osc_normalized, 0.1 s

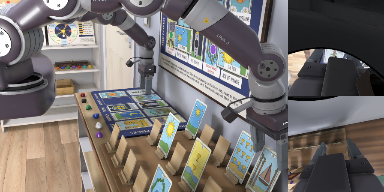R 586 -449 136, 25 0 -97, -1 -100 0, 70. L 584 367 31, -1 0 -100, -3 -100 0, 74. Base. Camera 109 -901 481, 33 88 -34, 94 -34 2

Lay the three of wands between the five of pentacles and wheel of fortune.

[0.000, 0.000, 0.000, 0.000, 0.000, 0.000, -0.46, 0.000, 0.000, 0.000, 0.000, 0.000, 0.000, -0.57, 0.000, 0.000, 0.000]
